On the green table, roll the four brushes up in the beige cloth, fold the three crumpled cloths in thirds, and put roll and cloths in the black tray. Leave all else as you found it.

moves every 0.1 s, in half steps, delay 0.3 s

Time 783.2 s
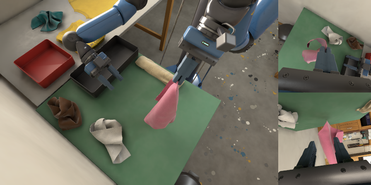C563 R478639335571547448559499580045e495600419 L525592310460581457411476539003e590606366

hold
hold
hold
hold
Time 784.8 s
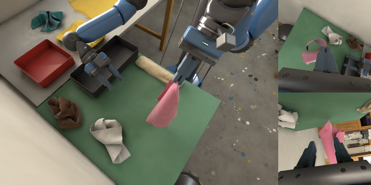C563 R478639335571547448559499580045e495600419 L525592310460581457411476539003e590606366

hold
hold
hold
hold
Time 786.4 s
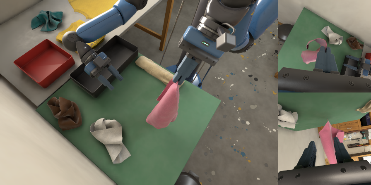C563 R478639335571547448559499580045e495600419 L525592310460581457411476539003e590606366

hold
hold
hold
hold
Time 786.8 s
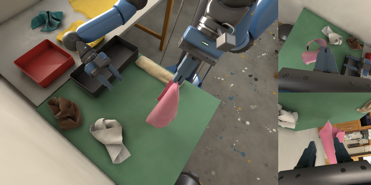C563 R478639335571547448559499580045e495600419 L525592310460581457411476539003e590606366

hold
hold
R519502497500496500500
R537506493501494497500
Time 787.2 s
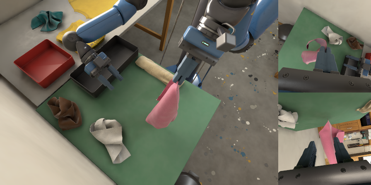C563 R478639335571547448559499580045e495600419 L525592310460581457411476539003e590606366

R553508492502492495500
R563510491502490495503
R571510489502490495500
R571510489501490493504
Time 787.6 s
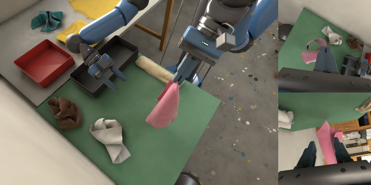C563 R483640334574546450557498582045e496601418 L525592311460581457411476539003e590606366

R567510489501490493500
R561510492502490495500
R549508494500492496500
R536506494
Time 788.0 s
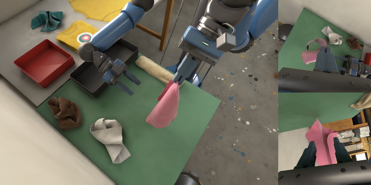C563 R499643332579542457550495587049e501602418 L525592310460581457411476539003e590606366

R519502497499498498500
hold
hold
hold
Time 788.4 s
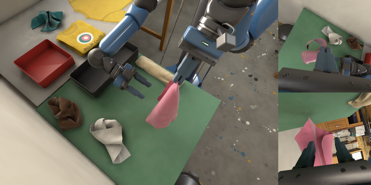C563 R508644330583540461546494589049e505603417 L525592310460581457411476539003e590606366

hold
R510494497
R520490496
R527488495503500501500
R528488494
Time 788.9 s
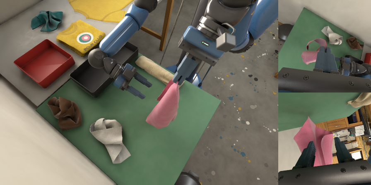C563 R509644330583540461545493589049e505603417 L525592310460581457411476539003e590606366

R528492489
R528496485
R527498483
R529498482
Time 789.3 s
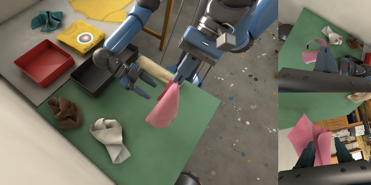C563 R514642329583541461545492589049e507604418 L525592310460581457411476539003e590606366

R527498483
R526498481
R521500484
R515500490
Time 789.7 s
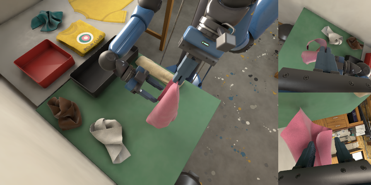C563 R521641325583541461545492589049e509604417 L525592310460581457411476539003e590606366

R507500496
hold
hold
hold
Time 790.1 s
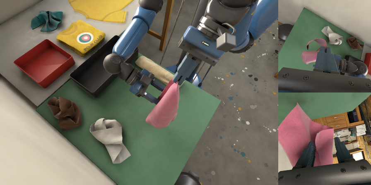C563 R525641322583541461545493589049e510603415 L525592310460581457411476539003e590606366

R504504498501498497497
R505508497501494497496
R505510497501492497500
R505508497501492497500
R504506498502494499496
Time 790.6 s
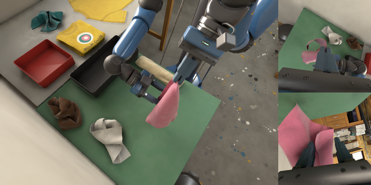C563 R525642322584540463543492590049e510603414 L525592311460581457411476539003e590606366

R503502501502496499500
R501500502502498499496
hold
R501502502500498500496
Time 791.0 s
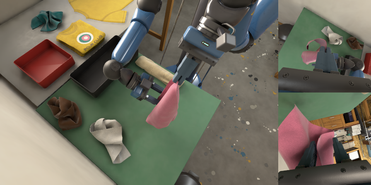C563 R526644321586539468539490592041e509601410 L525592310460581457411476539003e590606366

R501502502500496500500
R501500502502496499496
hold
R501500502500498500496
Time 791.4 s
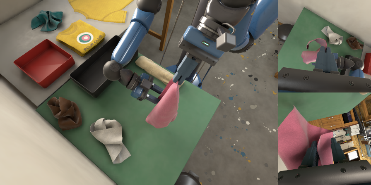C563 R526644321587539469538490592033e508601410 L525592311460581457411476539003e590606366

R501500502500498500500
R501500502502498499496
R501500502502498499500
R500502500500498500496
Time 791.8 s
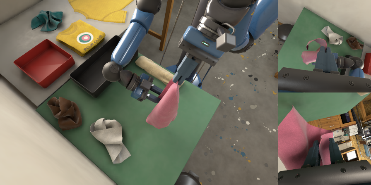C563 R526644322588539471536489593025e508600409 L525592310460581457411476539003e590606366

R501502502500498500500
R501500502502498499496
hold
R500498500500500500496
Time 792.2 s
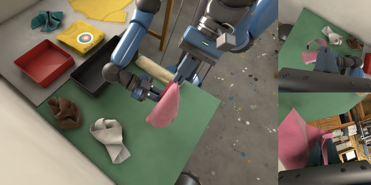C563 R527645322588538473534488593017e507599407 L525592310460581457411476539003e590606366

hold
R500500500500500500497
hold
hold
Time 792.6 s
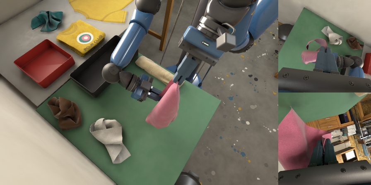C563 R527645322588538473534487593009e507599407 L525592310460581457411476539003e590606366

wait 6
R495494498501504506500 L505500493502494504500
R490488499502508512500 L512500484506490506500
R487484498503510514500 L516500480507486505500
R486480496504512516500 L519498476508482507500
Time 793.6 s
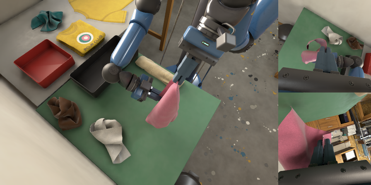C563 R527645322588538473534487593007e507599407 L525592310460581457411476539003e590606366

R484478495506514519500 L520500473511482508500
R481476494505514522500 L521502472511480508500
R478474494504514525500 L522502470512476509500
R478472494505514527500 L524500469512476509500
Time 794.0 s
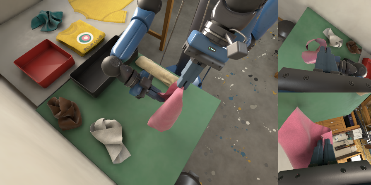C563 R524641321582548468542489590007e509602412 L528592306460581457409470528003e591606364

R480472493505514527500 L524500469512476509500
R482474492504514528500 L522502470514474508500
R481472490504514528500 L519502469514474508500
R481472490504512528500 L519502472512476509500
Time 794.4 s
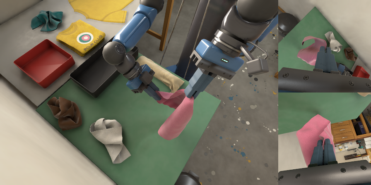C563 R519636320567564462553494585007e512604415 L533592299462582458408462509003e591605361

R483474489504510528500 L516504475511476508500
R484474488503510526500 L514504476513476507500
R484472488504508528500 L514508476513476507500
R484472488505508529500 L513514474513474507500
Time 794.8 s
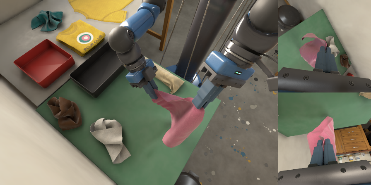C563 R515630318548577458562504579007e514604415 L537593293464584459411456488003e592604357

R482472485506508531500 L512520475513472507500
R482470485506506531500 L512522475513472507500
R482470485506506531500 L513524477515472506500
R484470484504506532500 L513526477515472506500
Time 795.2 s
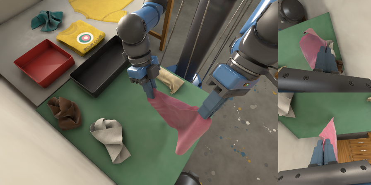C563 R511624315527587458565516575007e515602411 L540595287467586461418454467003e592603354

R484470484503504530500 L511528478512472505500
R485472485504502528500 L507526480511474503500
R487476489504502525500 L507524483509478504500
R488480491503502523500 L506520485509480504500
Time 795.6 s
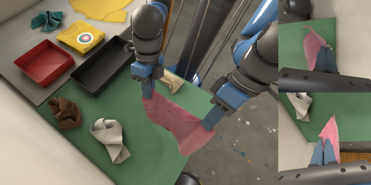C563 R507616311501592461562530572007e518599403 L543601281472589464431455443003e593603352

R491484491502502517500 L506518490508484502500
R494488494502500512500 L503512494504488500500
R498494496499500507500 L503506496
R499498498499500503500
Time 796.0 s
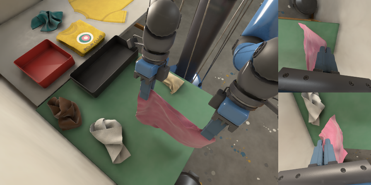C563 R504612309485592464558538572007e520597399 L545606278475591466442458430003e593602351

hold
hold
L501500502501500502500
hold
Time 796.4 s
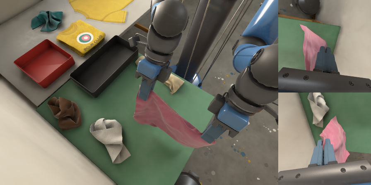C563 R503610308480591464555541572007e521596398 L545608277477591467446459426003e593602350

hold
hold
hold
hold
